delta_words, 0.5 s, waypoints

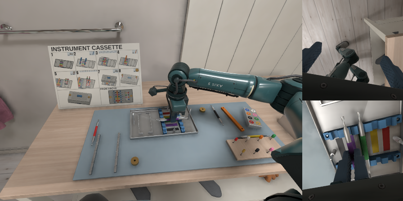R 90 434 397, 0 100 1, -11 -1 99, 8. L -487 328 8, -1 100 0, 30 0 95, 110. Base. Camera 1310, 0 65 76, 100 0 0

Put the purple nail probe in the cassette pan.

R down 14 away 1 close 8 L right 0 B500500500
